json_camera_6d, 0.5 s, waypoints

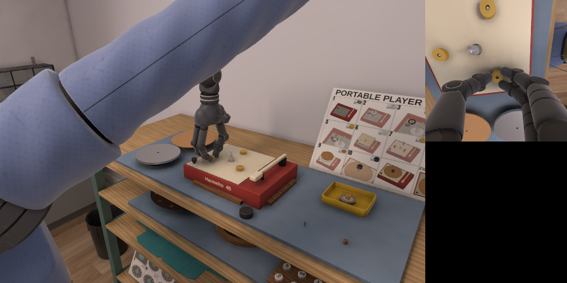R -5 40 989, 2 92 39, -78 26 -56, 13, tips 0 -19 177, 15 17 178, -15 16 177. Base. Camera 506, -3 -92 -39
{"arm": {"position": [-0.005, 0.040, 0.989], "rotation": [0.620, 0.290, -0.729, -0.784, 0.259, -0.564], "gripper": 0.013, "thumb": [0.000, -0.019, 0.177], "index": [0.015, 0.017, 0.178], "middle": [-0.015, 0.016, 0.177]}, "base": [0.000, 0.000, 0.000]}

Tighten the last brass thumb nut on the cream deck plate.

{"arm": {"position": [-0.004, 0.042, 0.987], "rotation": [-0.303, 0.373, -0.877, -0.953, -0.095, 0.288], "gripper": 0.000, "thumb": [0.000, -0.011, 0.174], "index": [0.015, 0.013, 0.176], "middle": [-0.015, 0.013, 0.176]}, "base": [0.000, 0.000, 0.000]}
